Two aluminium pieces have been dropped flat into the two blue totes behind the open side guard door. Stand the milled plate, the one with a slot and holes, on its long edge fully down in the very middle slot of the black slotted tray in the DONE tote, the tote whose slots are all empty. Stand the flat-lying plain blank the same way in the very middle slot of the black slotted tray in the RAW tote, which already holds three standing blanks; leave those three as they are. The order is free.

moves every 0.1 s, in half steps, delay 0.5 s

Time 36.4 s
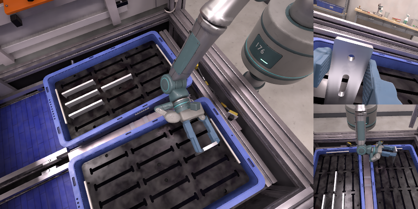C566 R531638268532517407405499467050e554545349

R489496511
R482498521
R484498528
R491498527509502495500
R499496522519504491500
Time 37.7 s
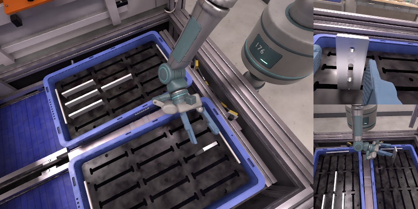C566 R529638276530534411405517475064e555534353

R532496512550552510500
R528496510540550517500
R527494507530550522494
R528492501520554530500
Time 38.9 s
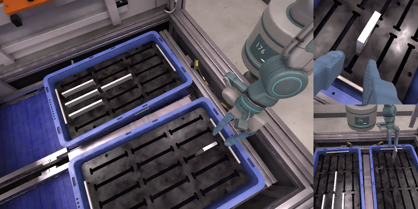C566 R546636283465590473438500578033e598494335

R504500495488510512500
R499500497493504506500
R497498501497502501500
hold
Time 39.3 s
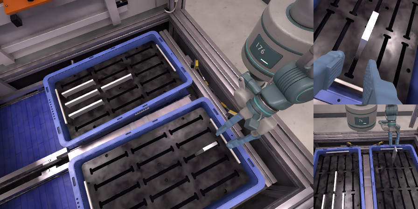C566 R548636282452584474449497586033e603495331

hold
hold
hold
hold
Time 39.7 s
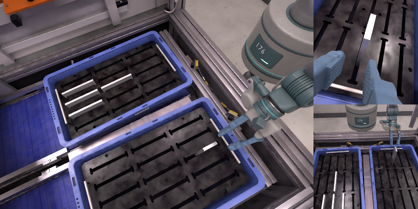C566 R549636280442577472457500590033e605497327

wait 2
R495506502
R490514498
R480522491502500501500
R472522488
R470512485
R472502484
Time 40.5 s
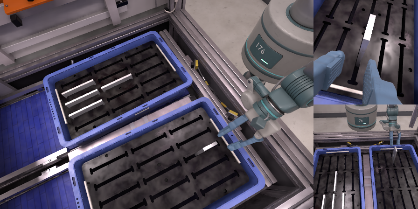C566 R549636280442577473458500591033e605497327

R478496484
R486496487
R492496494
hold
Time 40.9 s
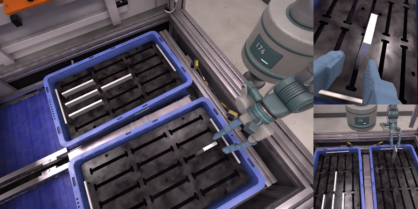C566 R545641278442577473458499591033e602502324

R501498503
R503498503500498500467
hold
R501496503
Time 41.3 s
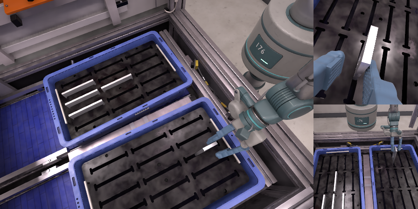C566 R540641275442577473458499591033e600504324

hold
hold
hold
hold
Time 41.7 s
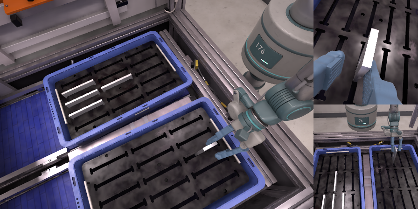C566 R540641274442577473457499590033e599504324

hold
R501484503
R501472503
R501456503
R501448503
R497452501503496503500
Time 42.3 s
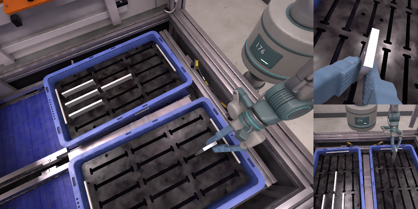C566 R540641274442577473457499590009e599504324

R494468499508490506500
R489482495517476512500
R482488490526464515500
R476494490534454521500
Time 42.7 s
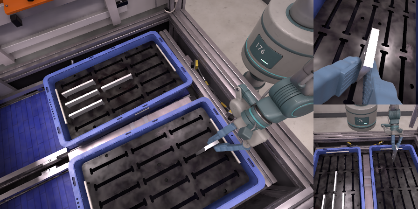C566 R540635274442577473457499590009e601501326

R472498488541446526500
R471502486545442528500
R473506486545440526500
R471506486545440528500
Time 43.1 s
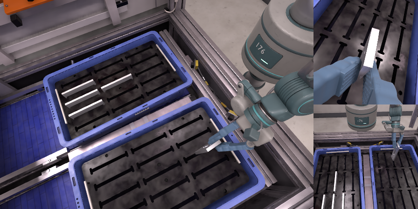C566 R538630273442576473446489584009e603497329

R471508486547442529500
R471508486547442529500
R471508486547442529500
R472508488547442529500
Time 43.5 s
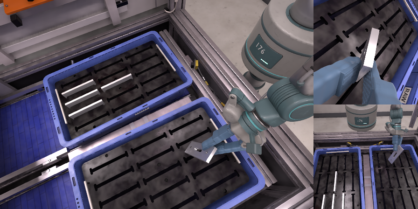C566 R532631270439575473424457549009e600499328

R471506486548444529500
R471508486548444529500
R471508486548444529500
R473508486548444529500
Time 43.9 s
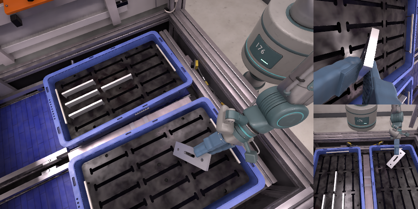C566 R526633267438573471425434496009e597504326

R471508486550446530500
R471510486550446530500
R471512486550446530500
R473512486550446530500
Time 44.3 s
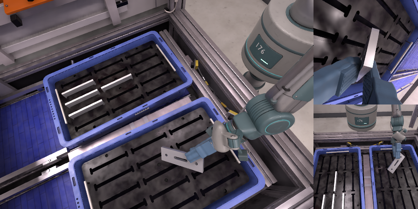C566 R519636263436570470451432445009e593509324

R473514486548448529500
R475514487545454528500
R480514491537462525500
R487512494527472518500
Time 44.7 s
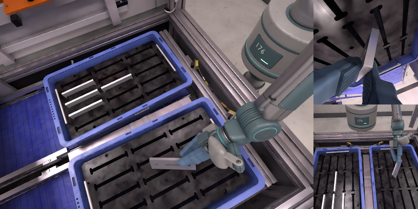C566 R513639260433568469493453412009e590515322

R492514499517482512500
R496516500
R499516502501498503500
R501510503
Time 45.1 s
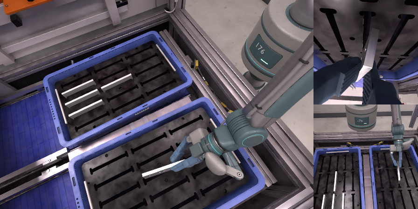C566 R507643256432566468532488406009e587521320

hold
hold
R502500501498500499500
R502506501499500497500
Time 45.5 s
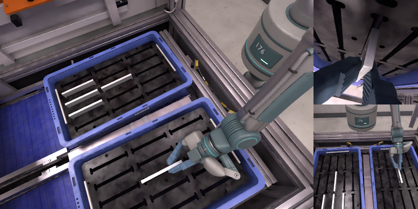C566 R505647256431564468543500410009e585525318

R501512503
R501514503498500499500
R501516503
R501516503
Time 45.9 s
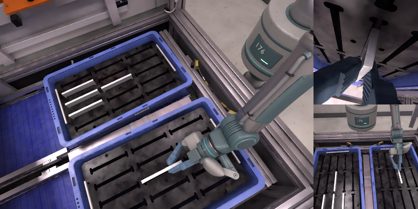C566 R505648256431564467543500410009e585527318

R501516503
R501518503
R501518503
R501514503
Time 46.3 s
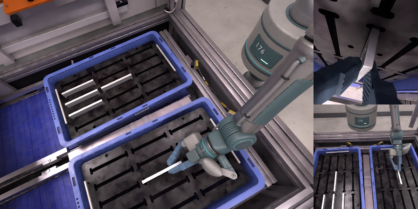C566 R505652255432565467543499410009e584529317

R501506503
R501500503
hold
hold
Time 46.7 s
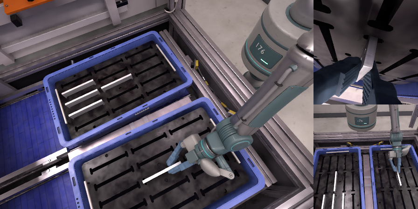C566 R505656255432565467543499410009e583532316

R501498503500500500515
hold
hold
R501496503
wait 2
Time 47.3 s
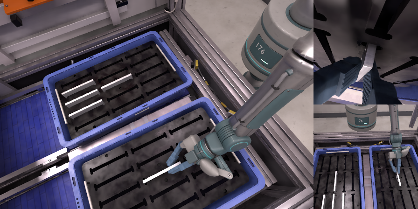C566 R505658255432565467543499410009e583535316

R502492501
R503482499
R509466499
R517446505
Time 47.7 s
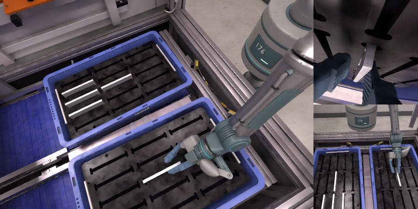C566 R505658255432565467543499410024e583535316

R531426513500500500519
R547414522
R562412533500500500540
R572416540500500500530
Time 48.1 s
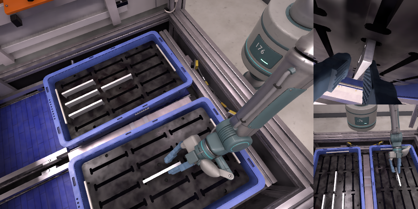C566 R506656255432565467543499410024e583534316

R574430540500500500508
R566446535
R549462528
R531476520
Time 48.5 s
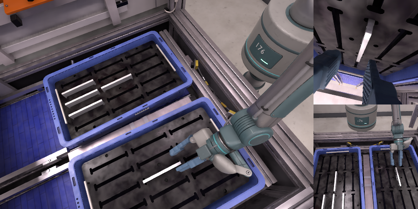C566 R513641257432565466543499410050e588520319

R516488513
R508494508
hold
hold
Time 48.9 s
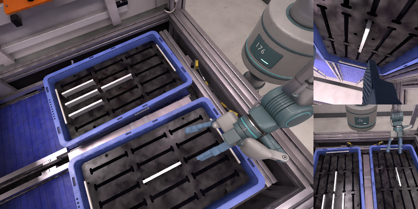C566 R527627264431564466543499410070e598504325

hold
hold
hold
hold
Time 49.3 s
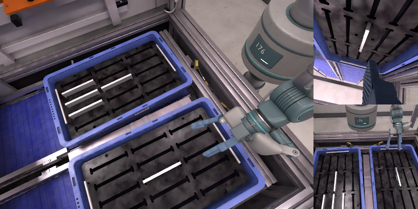C566 R531625266432565466543499410070e601500326

hold
hold
hold
hold
